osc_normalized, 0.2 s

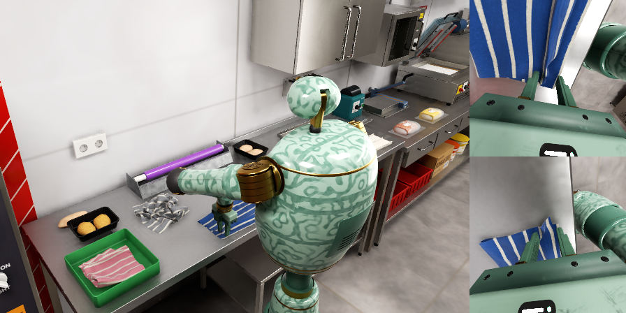R 359 -241 23, 3 0 -100, -100 -1 -3, 35. L 359 74 24, 4 -1 -100, -100 -2 -4, 35. Base. Camera -638 923 1105, 65 -59 -48, -66 -75 3

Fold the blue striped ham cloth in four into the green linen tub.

[0.000, -0.001, 0.061, 0.000, 0.000, 0.000, 0.28, 0.000, 0.001, 0.058, 0.000, 0.000, 0.000, 0.32, 0.000, 0.000, 0.000]
